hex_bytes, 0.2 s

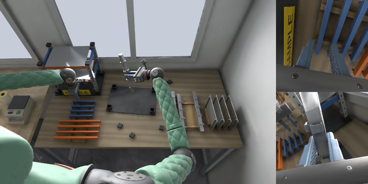R -97 894 797, -90 30 30, 37 19 91, 22. L -435 997 705, 0 100 0, -1 0 -100, 32. Base. Camera 1107, -2 81 59, 100 3 0

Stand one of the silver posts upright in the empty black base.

8D88209EB8F992F708FED800800800800800800B5E800800800
